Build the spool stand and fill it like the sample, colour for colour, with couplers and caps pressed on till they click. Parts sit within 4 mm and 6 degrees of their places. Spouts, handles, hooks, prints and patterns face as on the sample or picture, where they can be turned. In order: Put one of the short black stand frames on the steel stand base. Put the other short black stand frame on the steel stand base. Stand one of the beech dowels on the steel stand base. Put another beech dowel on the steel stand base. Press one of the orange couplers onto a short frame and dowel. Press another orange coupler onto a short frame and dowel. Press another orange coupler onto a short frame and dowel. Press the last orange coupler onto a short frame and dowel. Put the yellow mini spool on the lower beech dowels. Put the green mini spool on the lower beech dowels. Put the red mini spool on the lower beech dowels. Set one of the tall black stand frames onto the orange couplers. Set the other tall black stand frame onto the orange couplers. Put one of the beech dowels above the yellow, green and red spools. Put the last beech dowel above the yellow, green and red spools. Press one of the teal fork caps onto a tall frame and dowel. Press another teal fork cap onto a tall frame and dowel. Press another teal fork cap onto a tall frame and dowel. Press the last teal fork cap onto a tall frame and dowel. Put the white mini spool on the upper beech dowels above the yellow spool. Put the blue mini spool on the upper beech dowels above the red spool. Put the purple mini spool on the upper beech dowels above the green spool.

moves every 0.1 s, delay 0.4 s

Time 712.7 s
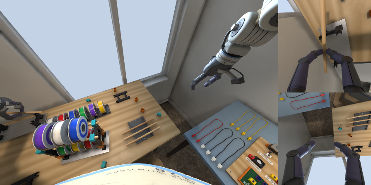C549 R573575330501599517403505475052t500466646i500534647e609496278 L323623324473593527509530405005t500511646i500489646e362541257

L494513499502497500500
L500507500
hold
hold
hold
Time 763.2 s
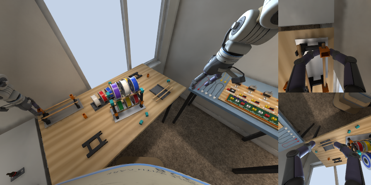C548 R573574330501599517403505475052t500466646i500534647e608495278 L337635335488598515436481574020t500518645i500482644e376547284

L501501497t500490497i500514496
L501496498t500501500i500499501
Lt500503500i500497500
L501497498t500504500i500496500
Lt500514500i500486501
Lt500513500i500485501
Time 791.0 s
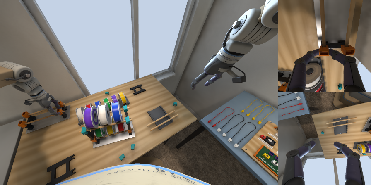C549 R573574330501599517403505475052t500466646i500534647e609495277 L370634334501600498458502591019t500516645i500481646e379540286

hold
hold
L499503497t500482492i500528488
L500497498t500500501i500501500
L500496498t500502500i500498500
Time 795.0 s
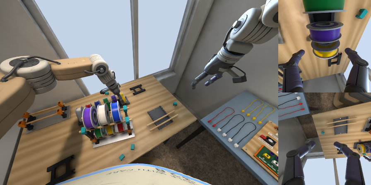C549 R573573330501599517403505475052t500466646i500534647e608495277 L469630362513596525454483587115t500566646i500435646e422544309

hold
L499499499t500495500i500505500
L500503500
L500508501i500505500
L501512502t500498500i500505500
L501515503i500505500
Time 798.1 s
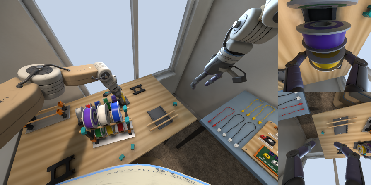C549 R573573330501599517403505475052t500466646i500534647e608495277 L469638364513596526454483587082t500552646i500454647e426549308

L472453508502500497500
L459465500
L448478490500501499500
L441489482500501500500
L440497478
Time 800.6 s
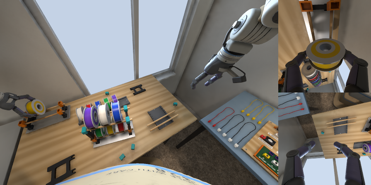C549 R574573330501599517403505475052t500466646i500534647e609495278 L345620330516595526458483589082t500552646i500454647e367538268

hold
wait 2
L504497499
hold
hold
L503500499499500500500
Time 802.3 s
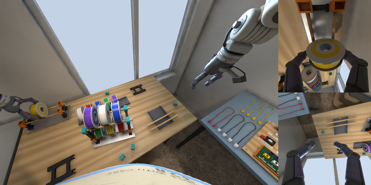C549 R574573330501599517403505475052t500466646i500534647e609495277 L346626330515596525458483589082t500552646i500454647e367541270

L501497498t500503500i500497500
L500492496501500500500t500504500i500495500
L500485495t500516499i500482499
L504477496500500500500t500513500i500483500
L512474498498500501500t500506500i500488500
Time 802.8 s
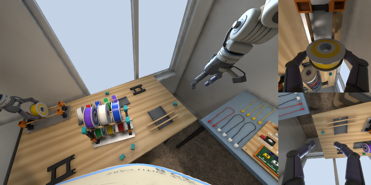C549 R573573330501599517403505475052t500466646i500534647e609495278 L346627330515596525458483589085t500554646i500452647e368541270

L529476505497499502500i500496500e499486496
L545482511496499502500t500498500
L556489514496499502500
L560495514495499502500
L562499514495499502500
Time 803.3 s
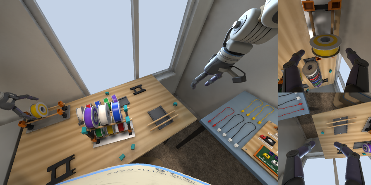C549 R574573330501599517403505475052t500466646i500534647e609495278 L351616330513596524458484589117t500567646i500434647e366536266

L563502514496499502500
L562502513496499501500
L563502513496499501500e529496538
L561503513496499501500e534495539
L562504513496499501500e541493540
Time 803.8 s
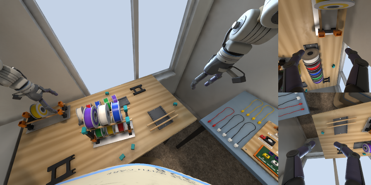C549 R573574330501599517403505475052t500466646i500534647e609495278 L380614337508598517457489590116t500566646i500434647e369534272

L561505513496498502500
L560505513496498502500
L561508512496499502500e557501533
L556511511496499502500e559501527
L544514509497499502500
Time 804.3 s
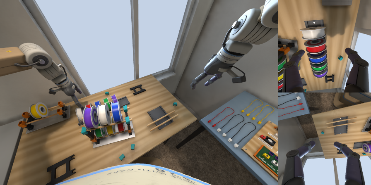C549 R573574330501599517403505475052t500466646i500534647e608495277 L417618345504600508455495589116t500566646i500434647e389531295

L532518506498500501500
L517517502499500500500
L506513500
L501507499
hold
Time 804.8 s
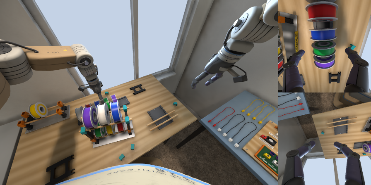C549 R573573330501599517403505475052t500466646i500534647e608495277 L443625351500600500453500588116t500566646i500434647e417533308

L499499498500500500500
hold
hold
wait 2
L499498499
L498499499
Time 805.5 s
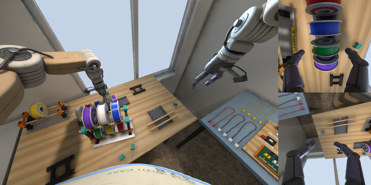C549 R573573330501599517403505475052t500466646i500534647e608495277 L445629351500600500453500588116t500566646i500434647e420536308

L498499498
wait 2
L499504498t500496500i500503500
L498509498t500495500i500505500
L498513498i500505500
L498516498t500497500i500505500
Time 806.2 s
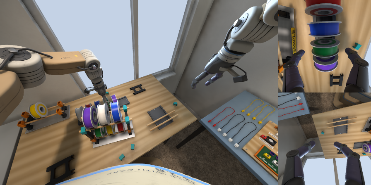C549 R573573330501599517403505475052t500466646i500534647e608495277 L445629351500600500453500588116t500566646i500434647e420536308

L499515498i500505500
L499511498t500498500i500505500
L500506498t500497500i500505500
L500502498t500497500i500505500
Lt500497500i500505500
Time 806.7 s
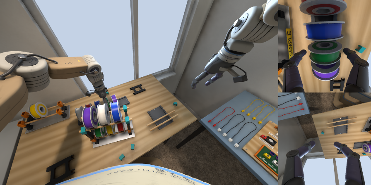C549 R573573330501599517403505475052t500466646i500534647e608495277 L444636351500600500453500588103t500560646i500441647e420540308

L499499498t500497500i500505500
Lt500496500i500505500
Lt500496500i500505500
Lt500496500i500505500
Lt500498500i500505500
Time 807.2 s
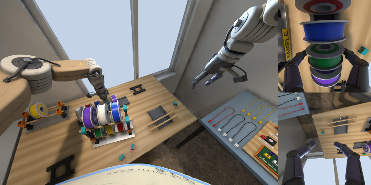C549 R573573330501599517403505475052t500466646i500534647e608495277 L444639351500600500453500588092t500556646i500448647e421543309

Lt500491501i500515500
Lt500484500i500525498
Lt500482500i500526497
Lt500479499i500528496
hold
L500494498
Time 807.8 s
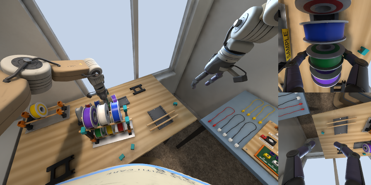C549 R573573330501599517403505475052t500466646i500534647e608495277 L444639351500600500453500588083t500553646i500454647e421543309

L500487498
L499476500
L499466503501499499500
L497457507501497498500
L492451510501497498500
L484451509501497498500
L476459505501496498500e492475495
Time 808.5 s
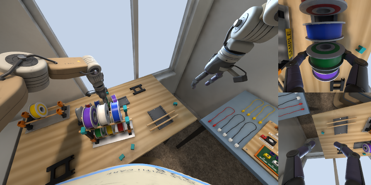C549 R573573330501599517403505475052t500466646i500534647e608495277 L444632352500600500453500588082t500552646i500454647e419537308

L467470498500496499500e483478492
L461479491500497500500e477485490
L464489489500498500500e478494491
L472494490e484496493
L481497492499499501500e491500496
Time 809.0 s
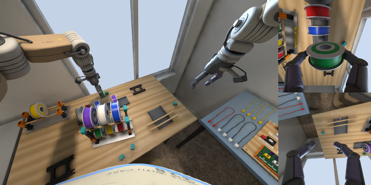C549 R573573330501599517403505475052t500466646i500534647e608495277 L437611357504600503448500585082t500552646i500454647e414526306

L488498494e496501498
L495498496
hold
hold
hold
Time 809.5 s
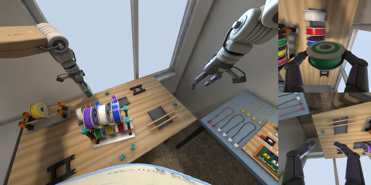C549 R573574330501599517403505475052t500466646i500534647e609495277 L421605353504600502444500583082t500552646i500454647e403521301

hold
hold
L501498498
L502498498
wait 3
B498502498
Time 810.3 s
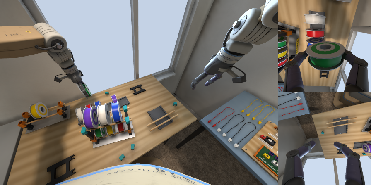C549 R573574330501599517403505475052t500466646i500534647e608495277 L419605352503600502444500583082t500552646i500454647e402521300

B493509493
B486518486
B480526479
B474534473
B471539469
B468543466
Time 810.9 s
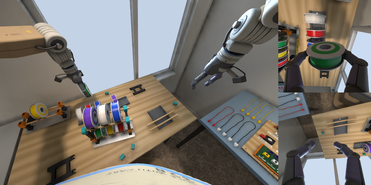C549 R573574329500599517403505475052t500466646i500534647e606495274 L419605352503600502444500583082t500552646i500454647e400521299

L500500500 B466545465
B467543466
B470540468
B474536471
L502498500 B478530476
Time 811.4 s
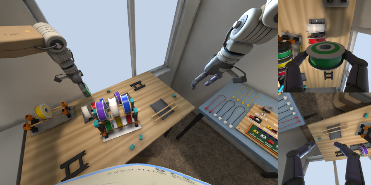C549 R573574330501599517403505475052t500466646i500534647e608495277 L419605352503600502444500583082t500552646i500454647e401521300

B484521483
B491511491
hold
hold
hold
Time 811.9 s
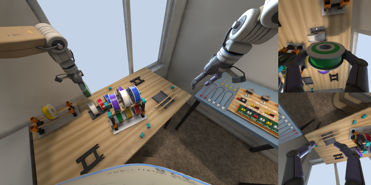C548 R573573330501599517403505475052t500466646i500534647e609495278 L420605353503600502444500583082t500552646i500454647e403521301

hold
hold
hold
hold
hold
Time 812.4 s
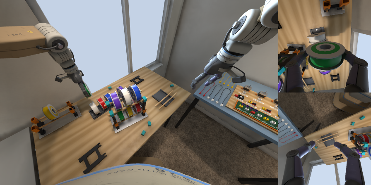C549 R573574330501599517403505475052t500466646i500534647e608495277 L419605352503600502444500583082t500552646i500454647e402521300

L496498496
L489499494
L480500490500499500500
L472500487500498501500
L461502483499498501500
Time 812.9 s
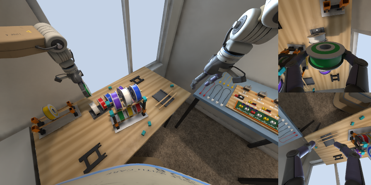C549 R573574330501599517403505475052t500466646i500534647e608495277 L419605352503600502444500583082t500552646i500454647e401521300

L453503480499498501500
L449506478499497501500
L451509479499497501500
L454514480499497501500
L461519483500497501500
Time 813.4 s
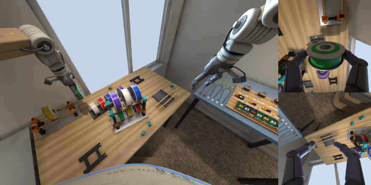C549 R573574330501599517403505475052t500466646i500534647e608495277 L406606347502600501443500582082t500552646i500454647e392522295

L472523487
L485522493500498501500
L494517496
L499511498
L501505498
